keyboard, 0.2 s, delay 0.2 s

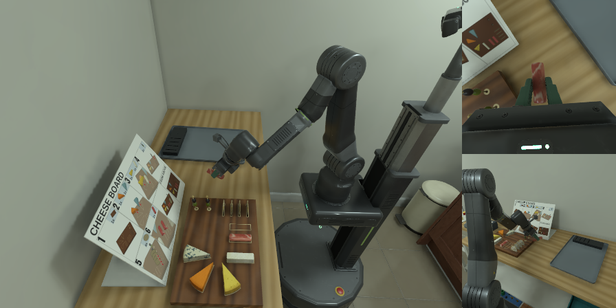R -42 684 720, -43 86 28, 53 -1 85, 23. Base. Camera 782, 1 63 77, 100 -2 0

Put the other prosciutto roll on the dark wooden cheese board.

> d21 r2 s43 q7 x3
